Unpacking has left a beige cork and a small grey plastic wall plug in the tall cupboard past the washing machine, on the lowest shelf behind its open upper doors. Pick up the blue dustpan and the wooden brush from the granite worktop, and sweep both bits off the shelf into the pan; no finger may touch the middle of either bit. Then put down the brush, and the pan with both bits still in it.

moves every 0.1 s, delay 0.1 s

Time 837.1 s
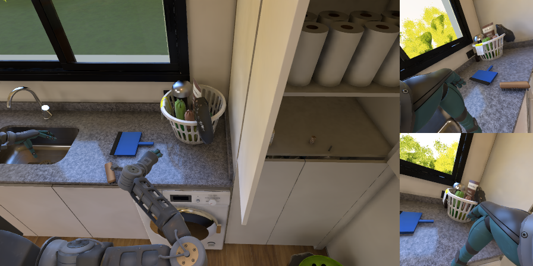C544 R438710419487590542550469581096t515488623i521606624m504606625r487607622e492676309 L298717452530595506449521417096t515512623i521394624m504394625r487393622e253735364

hold
B500496506
B500484520
B500470539
B499457555
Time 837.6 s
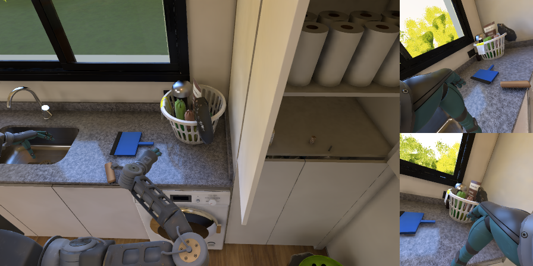C544 R436710423485590542546469583096t515488623i521606624m504606625r487607622e496676316 L296717449530595507453521414096t515512623i521394624m504394625r487393622e256735359

B497452563
B496453561
B495462549
B496477531
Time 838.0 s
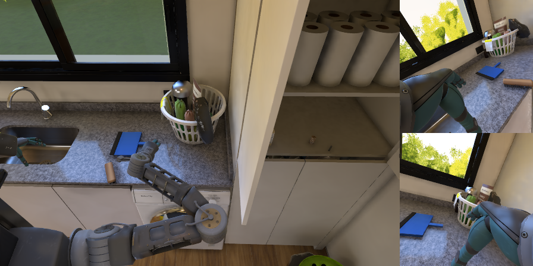C544 R434710434479590539533469589096t515488623i521606624m504606625r487607622e508676335 L291718439528595512466521408096t515512623i521394624m504394625r487393622e263735346

hold
hold
hold
hold
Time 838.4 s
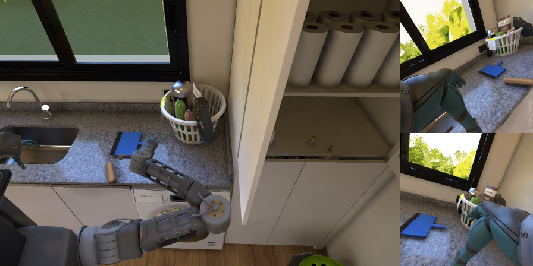C544 R433710436478590538530469590096t515488623i521606624m504606625r487607622e511676342 L290717436528595513470521407096t515512623i521394624m504394625r487393622e267735340

hold
hold
hold
hold
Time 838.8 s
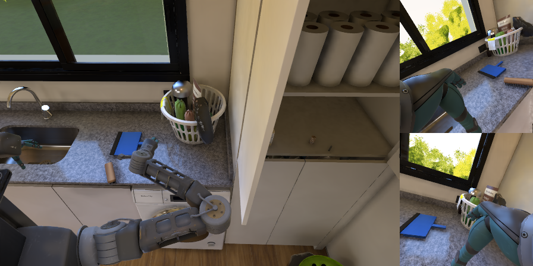C544 R433710436478590538530469590096t515488623i521606624m504606625r487607622e511676342 L290717436528595513469521407096t515512623i521394624m504394625r487393622e266735340

R498501500499500502500
R494503499498500505500
R489506497496500509500
R484509496494500514500
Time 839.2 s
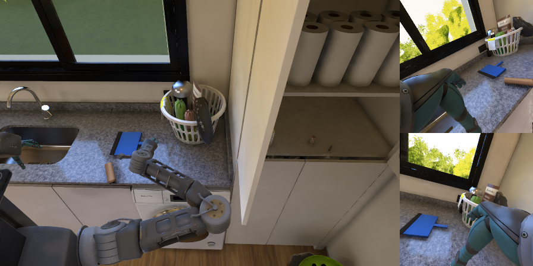C544 R431711436474589537531472591096t515488623i521606624m504606625r487607622e511677342 L290717436528595513469521407096t515512623i521394624m504394625r487393622e267735340

R480510495491500519500
R475510493489501523500
R471510491487502527500
R467509489484503532500
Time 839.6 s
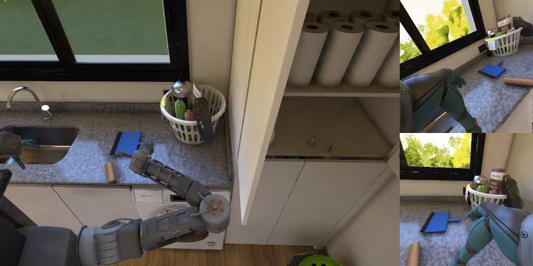C544 R422714433450583525537494593096t515488623i521606624m504606625r487607622e511678344 L290717436528595513469521407096t515512623i521394624m504394625r487393622e267735340

R465505489481505536500
R463501489478507539500
R463497490475509541500
R464492491471510544500
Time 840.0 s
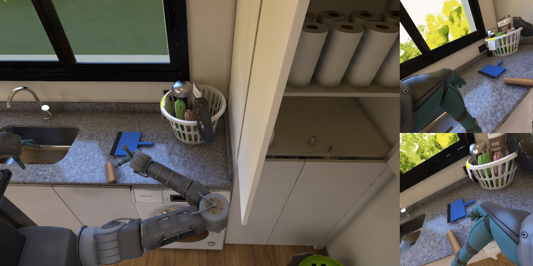C544 R406715428416553511536539585096t515488623i521606624m504606625r487607622e510681346 L290717436528595513469521407096t515512623i521394624m504394625r487393622e267735340

R468487494468513546500
R473483499464515548500
R478480504461516549500
R485479511458518550500
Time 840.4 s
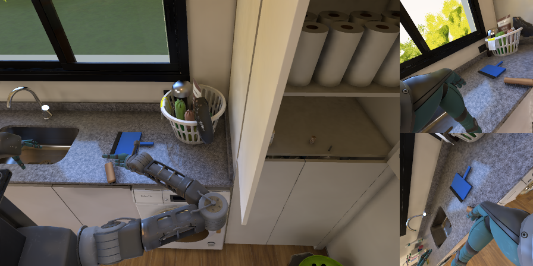C544 R393707426401498517507587549096t515488623i521606624m504606625r487607622e509685349 L290717436528595513469521407096t515512623i521394624m504394625r487393622e267735340

R492481517455519551500
R500485523452520551500e496517506
R507492528450520551500
R514500531449521551500
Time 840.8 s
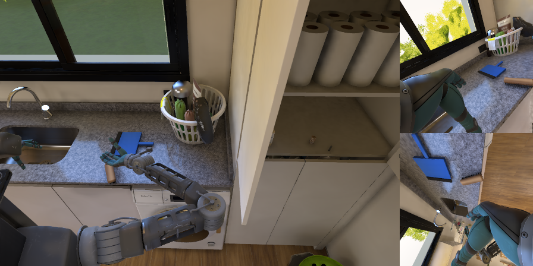C544 R391698435429460558448585494096t515488623i521606624m504606625r487607622e508690352 L290717436528595513469521407096t515512623i521394624m504394625r487393622e267735340

R519508533449522551500
R523518533449522550500
R526528531450522549500
R527537527452523548500
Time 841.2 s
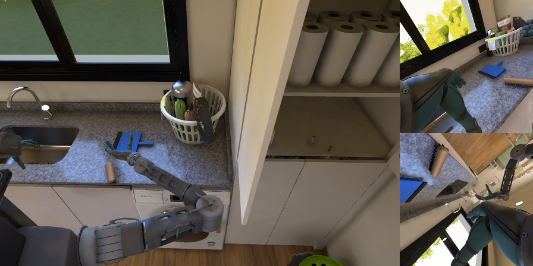C544 R401704450476485596404517478096t515488623i521606624m504606625r487607622e506697353 L290717436528595513469521407096t515512623i521394624m504394625r487393622e267735340

R527544521453524546500e496514501
R525549515455525544500e496513501
R524551509457526542500e496512501
R520554502460526539500e496514500
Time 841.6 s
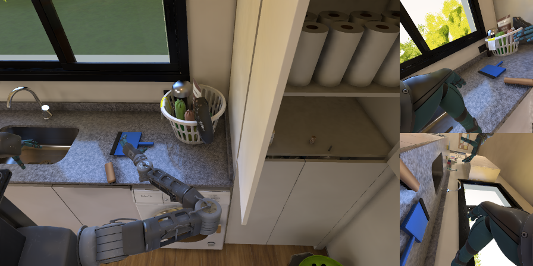C544 R412724458500544590414455522096t515488623i521606624m504606625r487607622e505704354 L290717436528595513469521407096t515512623i521394624m504394625r487393622e267735340

R518554496463525535500e496513499
R515552492465525531500e496512499
R512549488468524528500e496511499
R509544485471523524500e496510499
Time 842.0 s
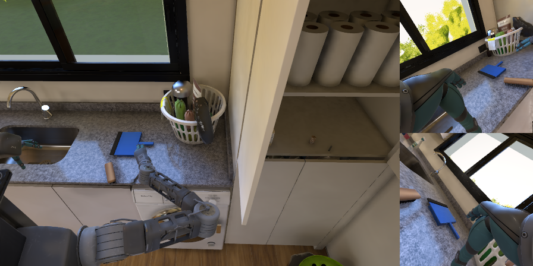C544 R420749455494586551462451578096t515488623i521606624m504606625r487607622e502710354 L290717436528595513469521407096t515512623i521394624m504394625r487393622e267735340

R507540483474521520500e497509499
R505533484478519517500e497508499
R504529485481517514500e498507499
R503523486484514511500
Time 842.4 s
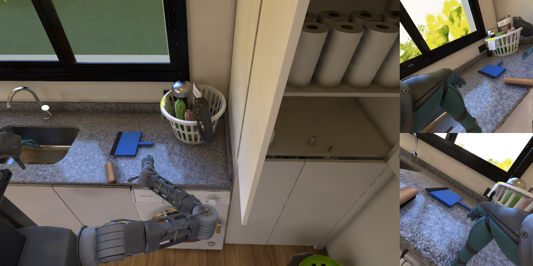C544 R421763448483595526492472596096t515488623i521606624m504606625r487607622e502713353 L290717436528595513469521407096t515512623i521394624m504394625r487393622e267735340

R502517488488511508500
R501511492492507505500
R500507495495504503500
hold
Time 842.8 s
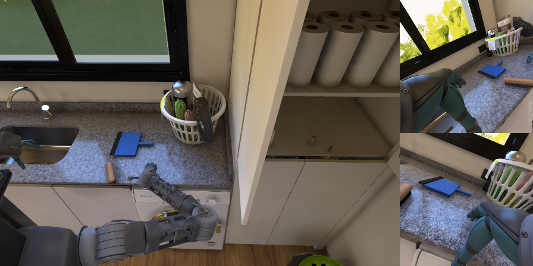C544 R422769443475596514508488599096t515488623i521606624m504606625r487607622e501715353 L290717436528595513469521407096t515512623i521394624m504394625r487393622e267735340

hold
hold
R498497506t500511501i500489501m500488500r500488500 L506503502500502500500t500489501i500511501m500512500r500512500
R494494513 L514506504499504500500
R489489525499499500500t500513501i500487500m500488500r500489500 L527512508499508499500t500487501i500513500m500512500r500511500
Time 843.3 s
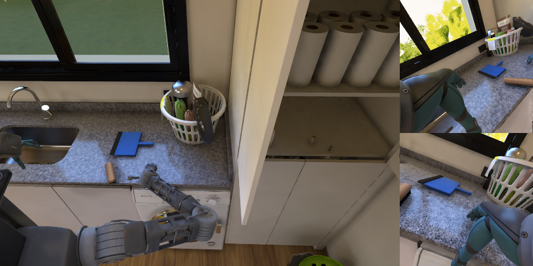C544 R421769444475596513509489599090t515494624i521599626m504600625r488600622e499717354 L291718436528595512468521408090t515506624i521401626m504400625r487400622e267735341

R484484534t500512500i500489500m500488500r500489500 L536516511498512499500t500495501i500502500m500501500r500505500
R481481541499499499500t500512500i500488500m500488500r500488500 L544520513498514499500t500479500i500510501m500506500r500505500
R480480543499498499500t500507500i500499500m500493500r500493500 L546520514498515499500t500494500i500504500m500502500r500503500
R479480544498498500500t500511500i500493500r500494500 L548521514498515498500t501481499i500513500m500507500
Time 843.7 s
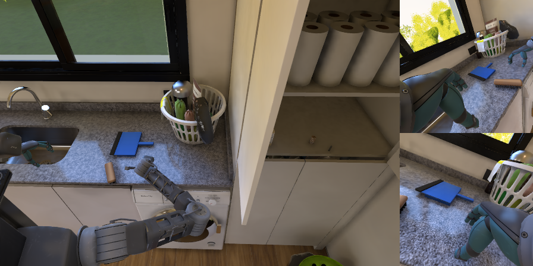C544 R415763458476596511507490599061t515509624i521584625m504585625r488585622e488724365 L306725440531595505453519414065t515490625i521412626m504408625r488409622e274735346

R479480545t500503500i500496500m500496500r500496500 L548521514498516498500t500509499i500497499m500501500
R479480545499499500500t500502500e464498536 L549521514498516498500
R480481544499499499500t500509499i500495500m500495500 L549522513498515499500e517488519
R485487542499499499500t502525495i500487498m500493498 L549523511498514499500m500499500e508483517
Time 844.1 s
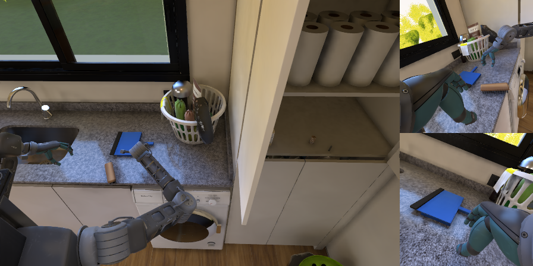C544 R406755476475597509505493600052t515514625i521580625m504581625r488581622e473723380 L326734446533594494436518425067t515494624i521412625m504411625r488409622e284732354

R489495539499499500500t500499500i500501500m500499500 L546525508498514499500e505481516
R496506535499498500500i500504500m500502500 L544527503498514498500e514488514
R501512533t499485502i500507501 L545529500499513498500
R505516532499499500500 L547529498499513498500
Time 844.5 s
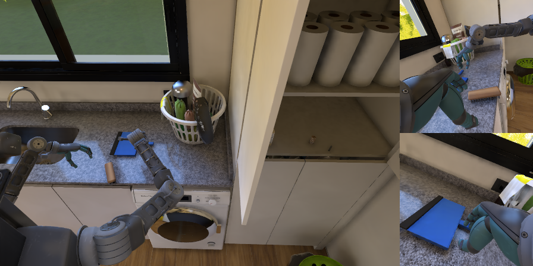C544 R403754492476597506503495600046t515518624i521578625m504579625r488581622e461721388 L345744448532593485423517439071t515496624i521410625m504410625r488409622e289727361

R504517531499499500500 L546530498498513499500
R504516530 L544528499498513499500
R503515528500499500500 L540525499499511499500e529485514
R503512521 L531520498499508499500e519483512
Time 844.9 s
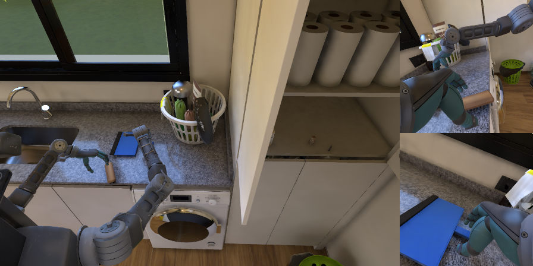C544 R404759503476597504502496600051t515514624i521580626m504580625r488581622e452718393 L361754448531592477414517452071t515496624i521410625m504410625r488409622e300725365

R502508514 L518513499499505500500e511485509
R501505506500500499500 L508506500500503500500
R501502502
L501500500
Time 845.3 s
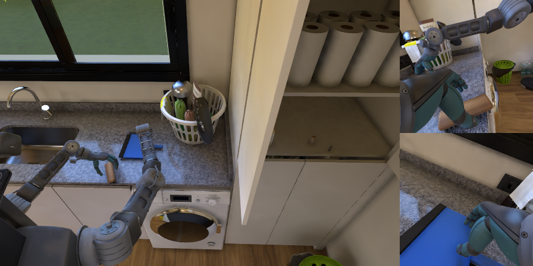C544 R405763509476597504501496600051t515514624i521580626m504580625r488581622e444714397 L370760447529592474410517460071t515496624i521410625m504410625r488409622e306719368

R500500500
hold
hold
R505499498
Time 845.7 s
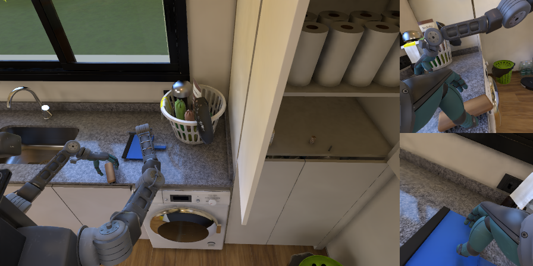C544 R405763509477597504501496600051t515514624i521580626m504580625r488581622e444714397 L370760447529592474410517460071t515496624i521410625m504410625r488409622e306719368

R512497495500501500500
R523496490500502501500 L501501500e497497502
R531497486500502501500 L501502500e497496503
R536501485500502501500 L500502500e497496502
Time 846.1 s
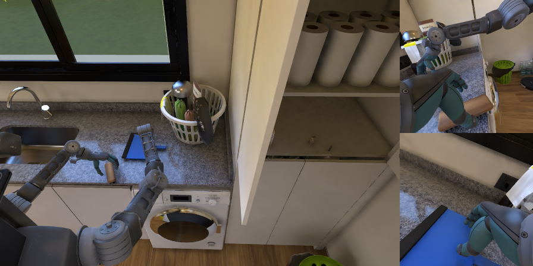C544 R409762508476597504502496600051t515514624i521580626m504580625r488581622e449716395 L370760447530592474410518460071t515496624i521410625m504410625r488409622e306719369

R534504485500502500500 L501501500e498496503
R527506488499502500500 L500501500500501500500
R517505492
R508502497
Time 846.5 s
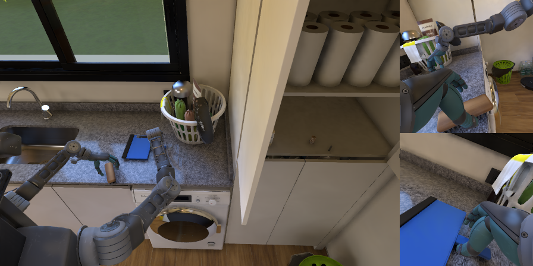C544 R423764501476597504505497600051t515514624i521580626m504580625r488581622e463720388 L370761447529592474410517461071t515496624i521410625m504410625r488409622e305717369

hold
R500501500
hold
hold
hold
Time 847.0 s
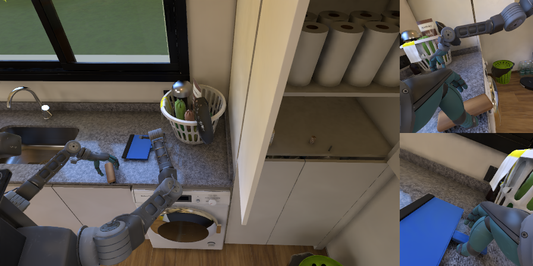C544 R424764501476597504505497600051t515514624i521580626m504580625r488581622e463720388 L370761447529592474410518461071t515496624i521410625m504410625r488409622e305717369

hold
R500501500 L501501500
R500502500 L501502500e498496501
R500503500501500500500 L500503500e497496502
R500503500 L499503500e497496502
R500503500 L500503500e498498501
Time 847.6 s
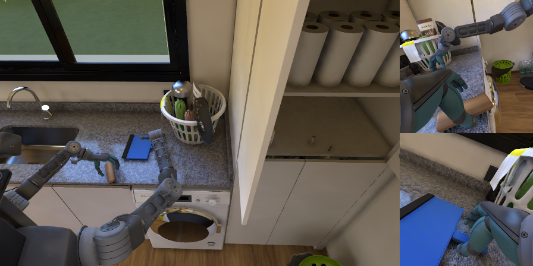C544 R424765501476597505505496600051t515514624i521580626m504580625r488581622e463720388 L371762447529592474410517461071t515496624i521410625m504410625r488409622e305716370

R501502500 L500502500e499498501
R500503501 L500504500e499498502
R500504500 L500505499
R499506500 L500506500
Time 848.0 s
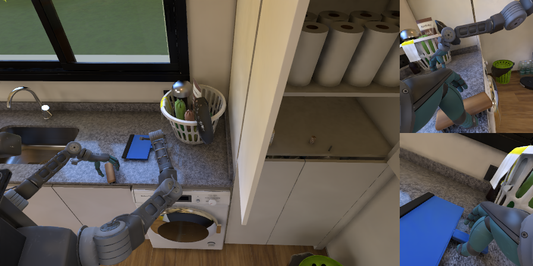C544 R425766501476597505505496600051t515514624i521580626m504580625r488581622e463721388 L371764447529592474410517461071t515496624i521410625m504410625r488409622e304715370

R500506500 L500505500
R500505500 L501505500e501497502
R500505500 L500506500e500496502
R500506500 L499506500e500497502
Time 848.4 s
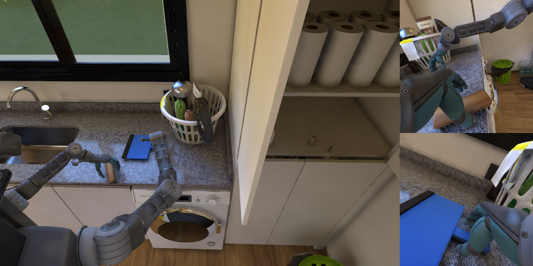C544 R425768501476597505505496600051t515514624i521580626m504580625r488581622e463721388 L371766447529592474410518461071t515496624i521410625m504410625r488409622e305715370

R500506500 L500505500e501498501
R500506500 L500503500e501499501
R500505500 Le501500501
R500500500 L500500500
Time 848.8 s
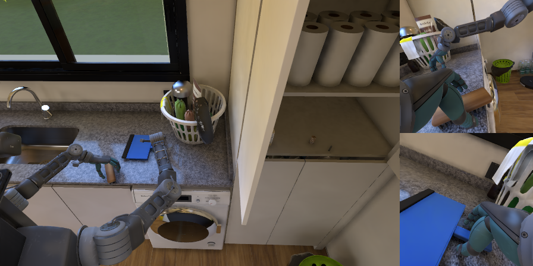C544 R425770501476597506505496600051t515514624i521580626m504580625r488580621e462721387 L371767447529592474410518461071t515496624i521410625m504410625r488409622e305714371

hold
hold
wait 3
R500500499
R500501499
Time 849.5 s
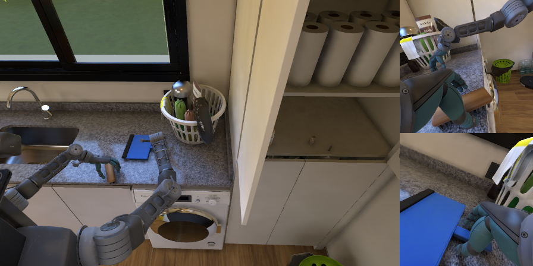C544 R424770501476597505505496600051t515514624i521580626m504580625r488580622e462721388 L371767447529592474410518461071t515496624i521410625m504410625r488409622e305714371

hold
R500502500
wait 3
L500501500
L500503500
L500505499
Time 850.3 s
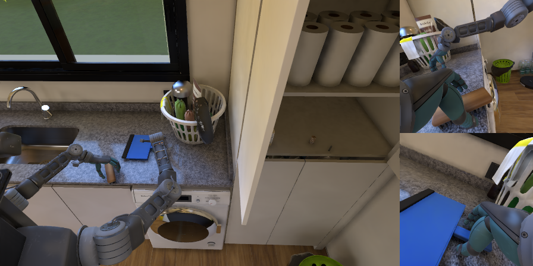C544 R424770501476597506505496600051t515514624i521580626m504580625r488580621e462722387 L371767447529592474410518461071t515496624i521410625m504410625r488409622e305714371

Rr499501500 L500506499e500497501
L499506500e501496502
L499505501e503496502
L500506499e502499502
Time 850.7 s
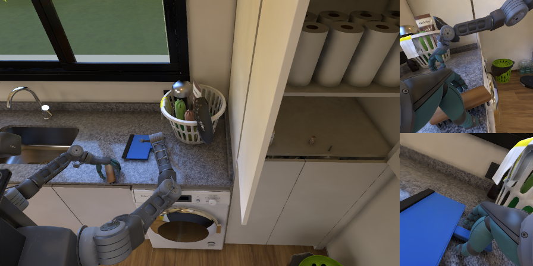C544 R424770501476597506505496600051t515514624i521580626m504580625r487580621e462722387 L370769447529592474410518461071t515496624i521410625m504410625r488409622e305713371

R500500499500500500500 L500500499e499501500
Rr500501501
hold
L500500500
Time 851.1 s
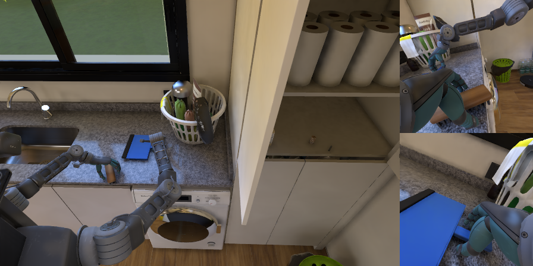C544 R424770501476597506505495600051t515514624i521580626m504580625r487581621e462722387 L370770447529592474410517461071t515496624i521410625m504410625r488409622e306713371

hold
R500501500
hold
L500495499
Rr500501500 L500492499t499500501
L500492500
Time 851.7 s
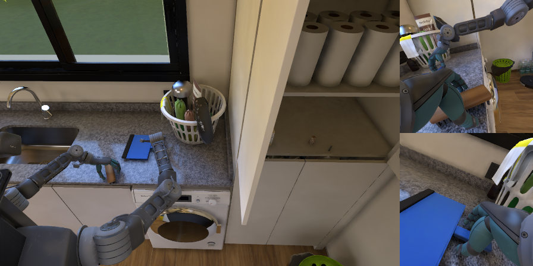C544 R424770501476597506505495600051t515514624i521580626m504580625r487580622e462722387 L371769447529592474410518461071t515497624i521410625m504410625r488409622e305713371

hold
hold
Rr500501500 Lt500500499
hold
Rt500505500i500495500m500496500r500495500 Lt500498499i500506500m500505500r500505500
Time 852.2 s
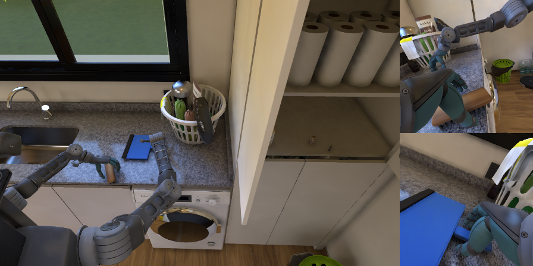C544 R424770501476597506505495600051t515514624i521580626m504580625r488580622e462722387 L371767447529592474410518461071t515497625i521410625m504410625r488409622e304713371

Lt500495500
Rt500505500i500494500m500496500 Lt500494500i500506500m500505500r500505500
Rt500504500i500494500m500496500r500495500 Lt500494500i500506500m500505500r500505500
Rt500504500i500494500m500496500r500495500 Lt500495500i500506500m500505500r500505500
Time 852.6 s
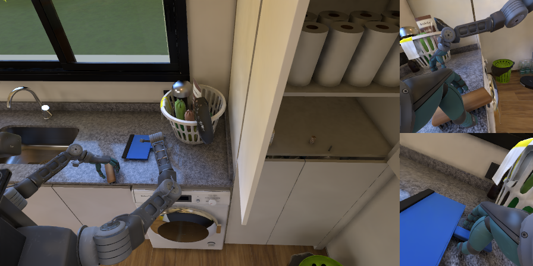C544 R424770501476597506505495600041t515519624i521574626m504575625r488577622e462722387 L371767447529592474410518461061t515492624i521417625m504415625r488415622e304713371

Rt500504500i500494500m500496500r500495500 Lt500495500i500505500m500505500r500505500
Rt500504500i500494500m500496500r500495500 Lt500495500i500505500m500505500r500505500
Rt500504500i500494500m500496501r500495500 Lt500496500i500505500m500505500r500505500
Rt500504500i500494500m500496501r500495500 Lt500496500i500504500m500505500r500505500
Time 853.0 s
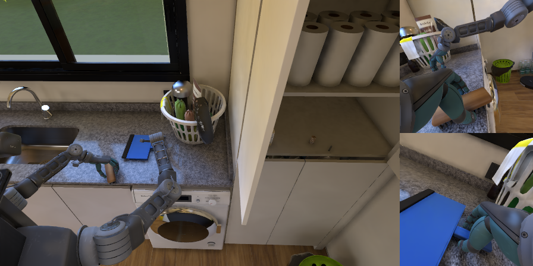C544 R424770501476597506505495600031t515523625i521567626m504571625r488573622e462722387 L371767447529592474410518461050t515486624i521423625m504421625r488420622e304713371

Rt500505500i500494500m500495500r500494500 Lt500496500i500504500m500505500r500505500
Rt500505500i500494500m500494500r500495500 Lt500501500i500499500m500505500r500505500
Rt499500500i500499500m500494500r500495500 Lm500505500r500505500
Ri500499499m500495500r500494500 Lt500498500i500501500m500501500r500505500
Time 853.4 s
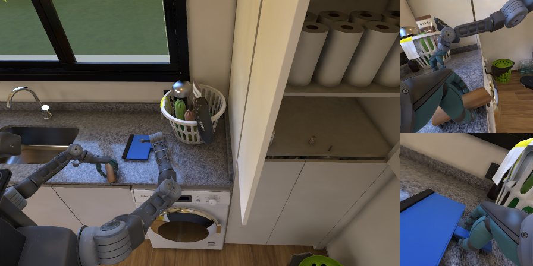C544 R424770501476597506505495600022t515526625i521562626m504565626r488566622e462722387 L371767447529592474410518461044t515485624i521426625m504427626r488427622e304713371

Rm500494500r500494500 Lt501491499i500504499m500500499
Rm500494499r500494500 Lt501485498i500507499m500501499r500502500
Rt500507499i500496499m500499499r500494500 Lt501485498i500507499m500503499r500502499
Rt501513497i500494498r500498499 Lt500486498i500507499m500504499r500503499
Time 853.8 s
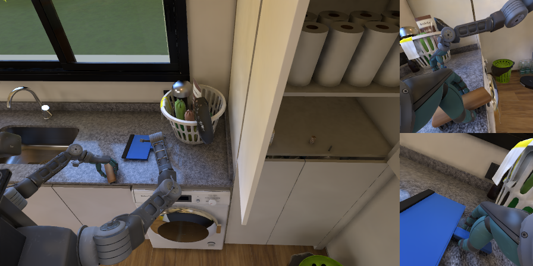C544 R424770501476597506505495600022t515524625i521561626m504560626r488560622e462722387 L371767447529592474410518461042t515484624i521426625m504427625r488430622e304713371

Rt501518496i500492498m500499499r500498499 Li500508499
Rm500497499r500497499 Lr500502499
Ri499492498r500498499
Rt501515496r500497499
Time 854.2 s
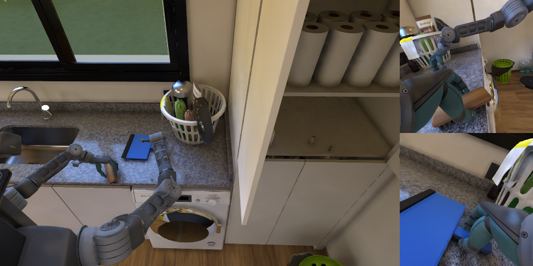C544 R424770501476597506505495600019t515526625i522560626m504561625r487560622e462722387 L371767447529592474410518461041t515483624i521427625m504428625r487430621e304713371

hold
hold
hold
hold
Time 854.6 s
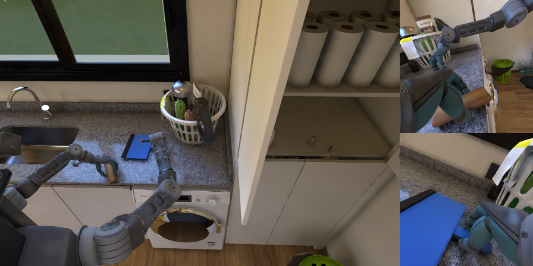C544 R424770501476597506505495600019t515526625i521561626m504561625r487560622e462722387 L371767447529592474410518461041t515483624i521427625m504428625r487429621e304713371

hold
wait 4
R500498499 Lt499486498
R500492499
R499483500t500513497m500498499
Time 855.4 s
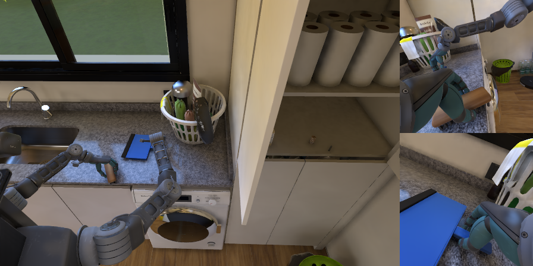C544 R424770501476597506505496600019t515526625i521561626m504561625r487560622e462722387 L371767447529592474410518461041t515483624i521427625m504428625r487429621e304713371

R498474502t499511497i500493498r501498499
R497469502
R497467501
R498474500t500513497i500492497r500499500
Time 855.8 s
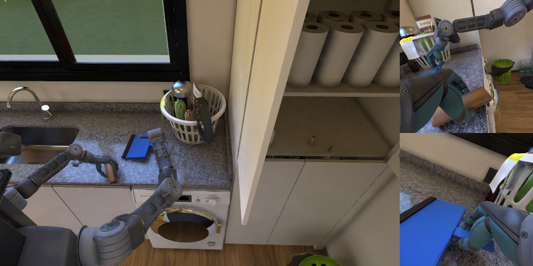C544 R424761501476597506505496600020t515526625i521561626m504561625r488559622e463719388 L371767447529592474410518461041t515483624i521427625m504428625r487429621e304713371

R499486500t500514497i499491497
Rt501515496m500497499r500499500
hold
Ri500490497r500498499
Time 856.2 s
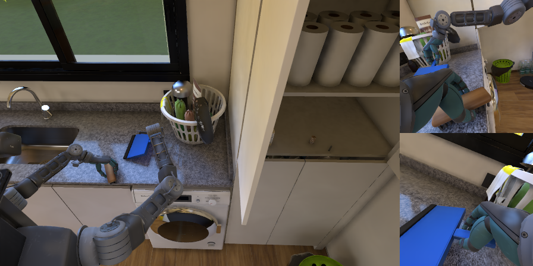C544 R423754501476597505505496600019t514527624i521561626m504561625r488558621e464717389 L371767447529592474410518461041t515483624i521427625m504428625r487429621e304713371

Rt502517496i500488496m500496499 Lt499483497i499509498m500504499r501502500
R499497499502499499500t503526491i499483493m501493497r500497499 L500498499t500473494i499515497m500507498r501503499
R499493498505498498500t504531488i499480491m501491496 L500496499t501468492i499517496m500509498r501504499
R499487497509497496500t504532487i499479491m501490496 L500492498t502467491i500518496m500510498r500505499
R498482495513496494500t504532488 L500488496
R497478494516496493500r500498499 L500485495
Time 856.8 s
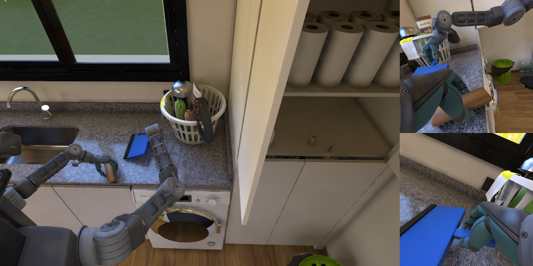C544 R423751500480597513502487599018t514528624i521561626m504561625r488557621e469718386 L371765446529592474410518461040t514483624i521428625m504428625r488429621e301713371

R496478493517495493500 L500484494
R497477494517494493500 L500483495
R497477494517494492500 L500484495
R497477494517495492500 L500484495
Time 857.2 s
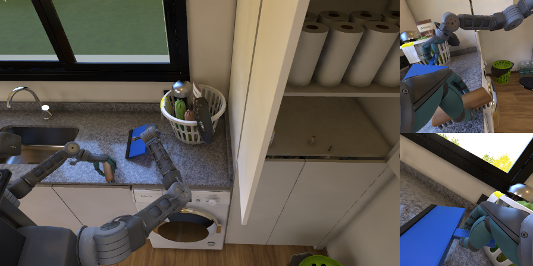C544 R422743499487594532494467594018t514528624i521561626m504561625r487556621e474719382 L370759445529592474410518461040t514483624i521428625m504429626r487429622e296712370

R497478493517495492500 L499486493
R501479493517495493500e516499487 L499489488500499499500
R504480493517495494500 L500494481500497499500
R508482493518495495500 L501500472499494498500e465508485
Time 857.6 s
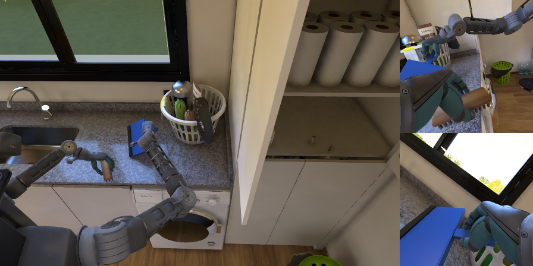C544 R421733497494585553483447583018t514528624i521561626m505561625r487556621e480720377 L370754442530592474410518460040t514483624i521428625m504429626r487429622e291712369

R510483493518495495500 L501504465499493498500e461509480
R512484494518495496500 L499507462499492497500e462510478
R512484494518495496500 L500507462500492497500e465509477
R513484494519495496500 L501507462500492497500
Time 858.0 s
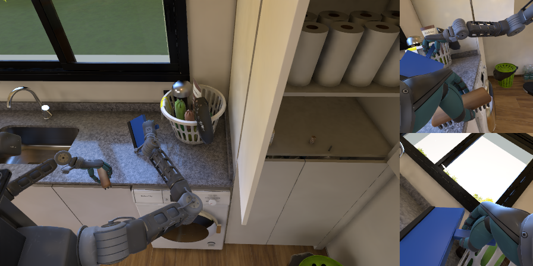C544 R425726494495569572473430566018t513528624i521560626m505561625r487556620e486721370 L371755429534591477415520452040t514483624i521428625m504429626r487429622e276715362

R512484494519495496500t506532487i499479491r500499500 L501506462500492497500
R511486492518495496500 L500506463500492496500
R509488488518496495500 L498507467500492496500
R504493479518497495500 L496508476500492496500
